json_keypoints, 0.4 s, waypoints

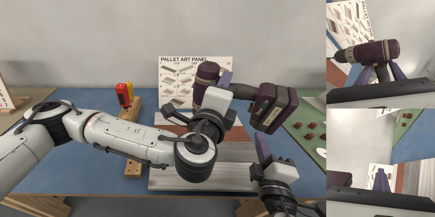R 441 -335 149, 95 -32 -1, -1 0 -100, 0. L 492 -177 320, 87 -49 -1, 0 -2 100, 59. Base. Head 0 40. Camera 157 0 516, 76 0 -65, 0 -100 0
{"right": {"points": [326.7, -296.6, 149.4, 440.6, -334.7, 158.7, 440.5, -334.7, 138.7]}, "left": {"points": [387.1, -118.0, 321.4, 491.4, -178.0, 359.9, 491.6, -176.3, 280.8]}, "base": [0.0, 0.0, 0.000], "head": [-0.001, 0.699]}

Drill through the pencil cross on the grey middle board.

{"right": {"points": [325.4, -295.7, 149.7, 439.0, -334.6, 159.5, 438.9, -334.6, 139.5]}, "left": {"points": [384.3, -118.9, 326.2, 488.3, -179.0, 360.5, 488.6, -178.0, 291.0]}, "base": [-26.6, 1.3, -0.113], "head": [-0.002, 0.699]}
